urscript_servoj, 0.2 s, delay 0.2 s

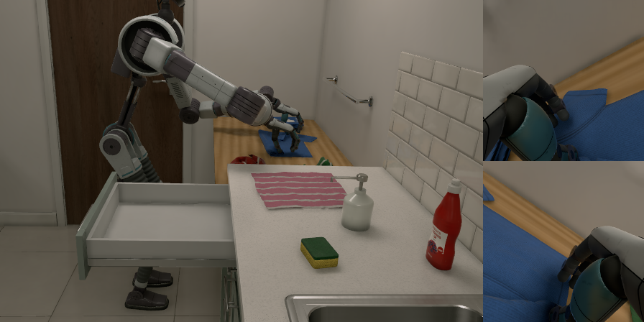R joints 85 32 -99 111 13 -77 94, 674 9 837, 20 0 -98, 98 1 20, 40, tips 21 27 153, 30 88 155, 6 88 155. L joints 33 28 -12 104 10 -66 28, 757 320 842, 21 3 -98, -96 -16 -21, 40, tips 21 -28 153, 30 -89 154, 6 -88 154. Torso joints 507. Base. Camera 317 -2087 1503, 6 94 -33, 100 -5 5
servoj([1.4907, 0.5561, -1.7263, 1.9310, 0.2318, -1.3446, 1.6459]) # right
rq_move(169) # right
set_thumb([0.021, 0.027, 0.153]) # right
set_index([0.030, 0.088, 0.155]) # right
set_middle([0.006, 0.088, 0.155]) # right
servoj([0.5752, 0.4814, -0.2019, 1.8143, 0.1659, -1.1475, 0.4866]) # left
rq_move(169) # left
set_thumb([0.021, -0.028, 0.153]) # left
set_index([0.030, -0.089, 0.154]) # left
set_middle([0.006, -0.088, 0.154]) # left
set_torso([0.507])
set_base([0.000, 0.000, 0.0000])

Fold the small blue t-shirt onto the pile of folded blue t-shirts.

servoj([1.5170, 0.5519, -1.7018, 1.8961, 0.2876, -1.3196, 1.6043]) # right
set_thumb([0.021, 0.028, 0.153]) # right
servoj([0.6354, 0.4772, -0.2102, 1.7727, 0.1929, -1.1798, 0.4658]) # left
